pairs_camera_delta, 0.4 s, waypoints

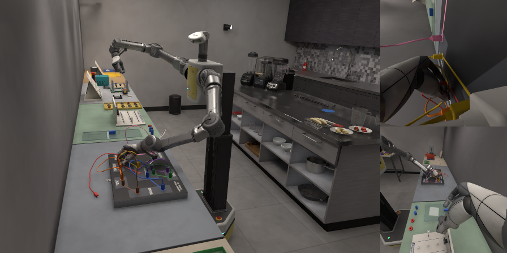R -526 -421 2247, 41 88 23, -13 30 -94, 14, tips 16 29 122, 18 73 123, 7 47 80, -11 44 71. L -397 204 1585, -70 68 -22, 55 32 -77, 0, tips 18 -40 122, 19 -64 123, 7 -48 68, -11 -47 60. Base. Camera 759, 4 -95 -32

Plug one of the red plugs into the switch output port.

R: position x=-1 y=+0 z=-1 rotation rx=+0.1 ry=+0.0 rz=+0.0 grip=-1 thumb thumb_x=+0 thumb_y=-1 thumb_z=+0 index index_x=+0 index_y=+0 index_z=+0 middle middle_x=+0 middle_y=+0 middle_z=+0 ring ring_x=+0 ring_y=+0 ring_z=-1 | L: position x=+0 y=-1 z=+0 rotation rx=+0.0 ry=-0.3 rz=-0.4 thumb thumb_x=+4 thumb_y=-32 thumb_z=-18 index index_x=+7 index_y=+31 index_z=-21 middle middle_x=+0 middle_y=+1 middle_z=+1 ring ring_x=+0 ring_y=+1 ring_z=+0 | base forward=+1 left=+1 turn_left=+0.0
